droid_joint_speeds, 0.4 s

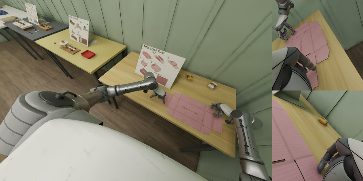R joints 18 32 -7 79 55 -51 -31, 678 -397 807, 15 8 -99, 86 48 17, 18, tips 16 26 122, 18 75 124, 7 47 80, -11 43 72. L joints 31 28 -46 102 60 -70 -31, 545 47 850, 0 3 -100, -7 100 3, 73, tips 9 10 133, 16 -110 135, 7 -47 81, -11 -43 72. Torso joints 834. Base. Camera 120 32 1522, 52 27 -81, 46 -89 0

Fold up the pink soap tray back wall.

[-0.10, -0.11, -0.06, 0.24, -0.26, -0.02, 0.23, 0.81, 0.000, 0.000, 0.000, 0.000, 0.000, 0.000, 0.000, 0.000, 0.000, 0.000, 0.000, 0.000, 0.00, 0.00, 0.00, 0.00, 0.00, 0.00, 0.00, 0.30, 0.000, 0.000, 0.000, 0.000, 0.000, 0.000, 0.000, 0.000, 0.000, 0.000, 0.000, 0.000, 0.000, 0.000, 0.000, 0.000]
